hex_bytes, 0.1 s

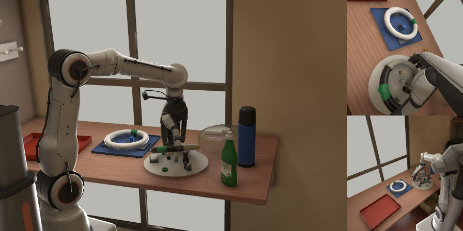R -21 607 1421, 13 91 -39, -19 41 89, 136, tips 21 -35 164, 31 169 163, 7 171 165, -17 165 164, -39 156 140. Base. Camera 1433, -1 31 95, 100 3 0

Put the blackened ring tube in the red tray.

7FC7F77DD85F7DA808000800800800800800800800800800800800800800800800800800800
